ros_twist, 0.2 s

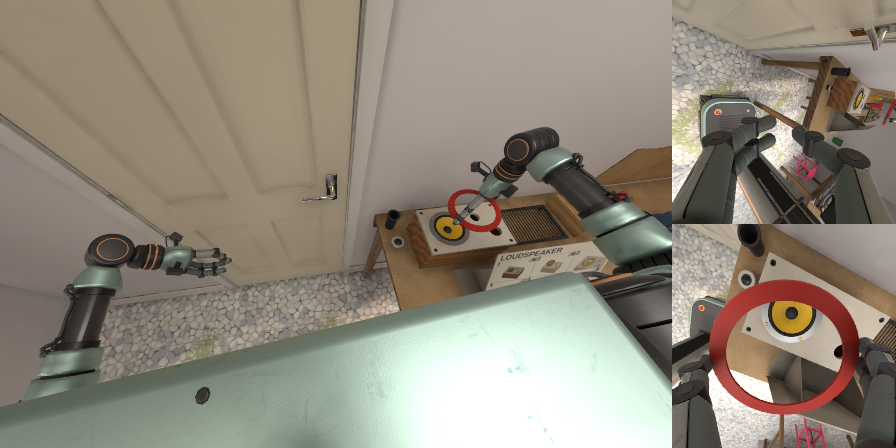R 416 -514 1101, -1 0 -100, 40 -92 0, 126, tips 0 -84 140, 12 83 141, -12 83 141. L 417 255 1058, 4 -67 -74, 15 -73 66, 17, tips 0 17 145, 12 -16 147, -12 -17 147. Base. Camera 123 -13 1670, 50 -11 -86, -21 -98 0

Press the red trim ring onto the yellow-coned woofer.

right_twist: {linear: {x: -0.003, y: 0.000, z: 0.001}, angular: {x: 0.00, y: 0.00, z: 0.00}}
right_gripper: {position: 0.126}
right_thumb: {thumb_x: 0.000, thumb_y: 0.000, thumb_z: 0.000}
right_index: {index_x: 0.000, index_y: 0.000, index_z: 0.000}
right_middle: {middle_x: 0.000, middle_y: 0.000, middle_z: 0.000}
left_twist: {linear: {x: -0.003, y: 0.000, z: 0.001}, angular: {x: 0.00, y: 0.00, z: 0.00}}
left_gripper: {position: 0.016}
left_thumb: {thumb_x: 0.000, thumb_y: 0.000, thumb_z: 0.000}
left_index: {index_x: 0.000, index_y: 0.000, index_z: 0.000}
left_middle: {middle_x: 0.000, middle_y: 0.000, middle_z: 0.000}
cmd_vel: {linear: {x: 0.214, y: 0.068}, angular: {z: -0.18}}
